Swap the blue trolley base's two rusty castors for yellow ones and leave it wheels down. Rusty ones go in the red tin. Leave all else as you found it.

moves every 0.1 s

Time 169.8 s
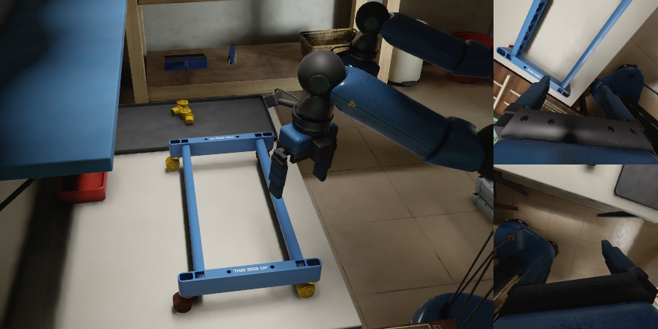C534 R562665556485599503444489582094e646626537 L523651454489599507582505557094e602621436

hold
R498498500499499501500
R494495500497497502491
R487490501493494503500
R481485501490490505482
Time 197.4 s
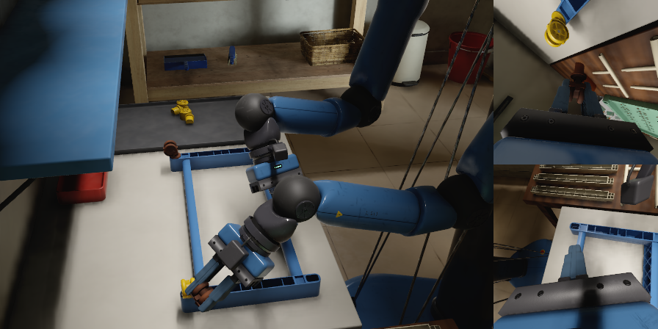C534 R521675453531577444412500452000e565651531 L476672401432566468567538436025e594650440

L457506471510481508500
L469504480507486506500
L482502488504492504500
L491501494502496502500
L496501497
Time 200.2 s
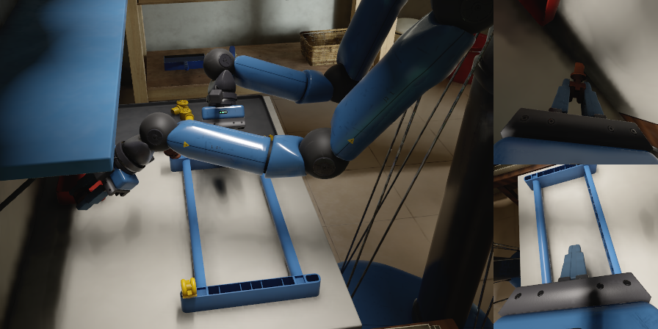C534 R486676509506577436400500492000e558651561 L410674478424564492549549428025e536642467

B522485433
L501499500 B519487441
R501499499 B516489450
B513492461
B509495473
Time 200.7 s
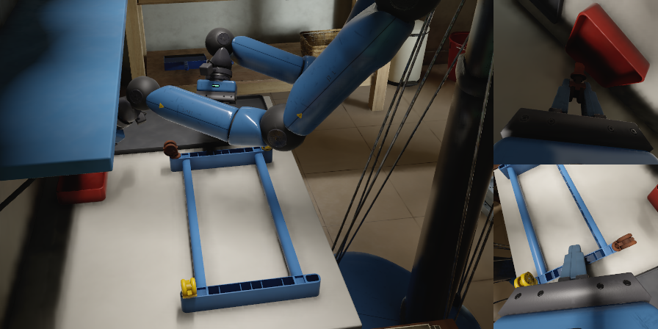C534 R478676540493577436401500511000e560651578 L398674524423564506534549420025e518642491

B504498487
hold
hold
hold
hold
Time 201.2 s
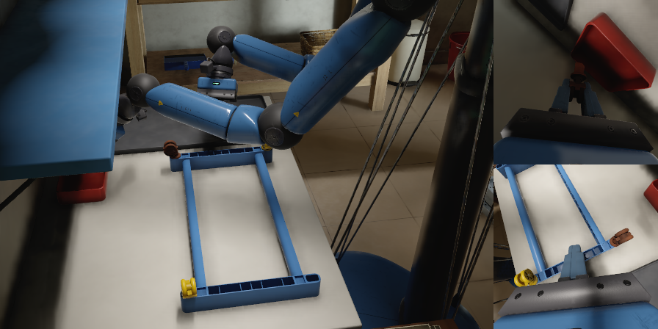C534 R479675541492577437401500512000e560651580 L398674526424564508533549420025e517642493

hold
L498507501
L495515501
L493523502
L491528503500501500500
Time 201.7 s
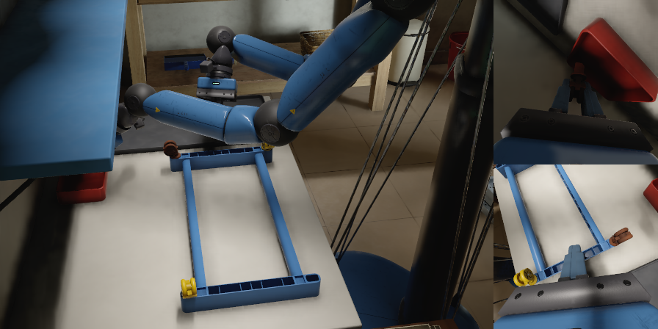C534 R478675541492577437401500512000e560651580 L395680527424564508533549420025e515641494

L493527503
L496523501
L498517501
L500511500500500500527
L501505500
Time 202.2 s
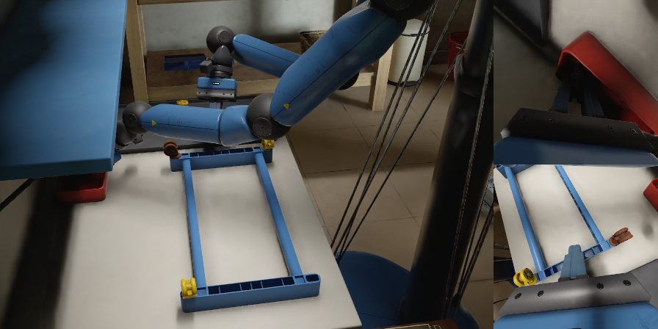C534 R478675541492577437401500512000e560651580 L393692528424564508533549419026e511638495

hold
hold
hold
hold
hold
hold
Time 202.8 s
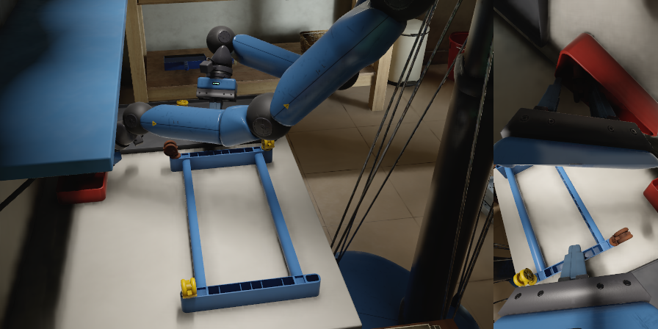C534 R478675541492577437401500512000e560651580 L393692528424564508533549419052e511638495

R498499501500502500500 L506492499
R496498503500505500500 L513483499
R493497504500508500500 L514474499
R491496504500510500500 L512466499
R488496502499508500500 L511464499502499498500
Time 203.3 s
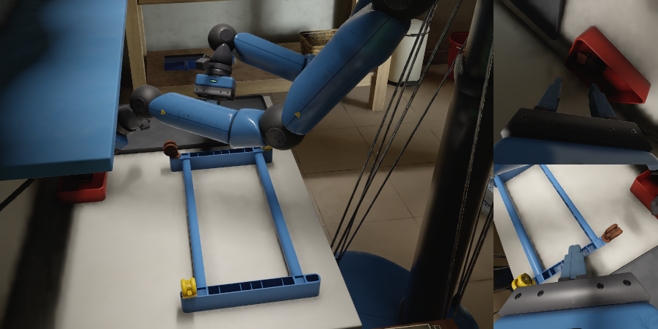C534 R475674543485577438403500525000e561652580 L399679527424564508533549419052e518643494

R488498499499505500500 L513468500505497496503
R492499498500503500500 L518477501510494491500
L526489501515490486506
L534495502521487481500
L541498504525484477500
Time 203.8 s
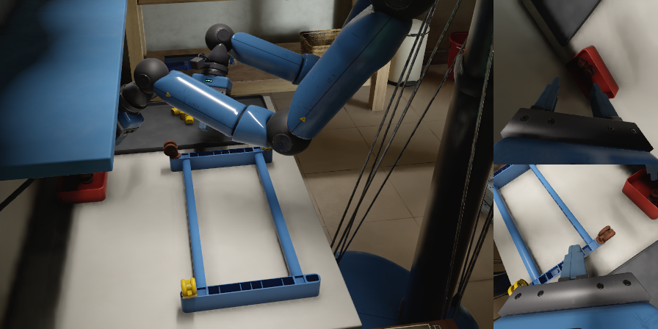C534 R472674543482577438404501528000e559651580 L411671528437576515554557438058e521645492

L545499504526483475500
R500500500 L547500505527482473504
L546499506527482471500
L545500506526483470500
L541501507524485472500
